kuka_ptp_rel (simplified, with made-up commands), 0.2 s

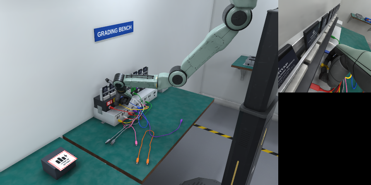R joints -30 31 56 -29 -87 124, 667 218 97, 25 21 -94, 7 -98 -20, 0, tips 24 41 128, 25 67 130, 8 54 76, -13 52 68. Torso joints 804. Base. Camera -300 1133 860, 58 -68 -45, -75 -66 2

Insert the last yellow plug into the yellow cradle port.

PTP_REL {A1 0.11, A2 0.76, A3 -1.04, A4 0.00, A5 0.31, A6 0.04}
GRIP(0.0)
SET_thumb({thumb_x 0.0, thumb_y 4.2, thumb_z -3.9})
SET_index({index_x 1.3, index_y -5.1, index_z -3.9})
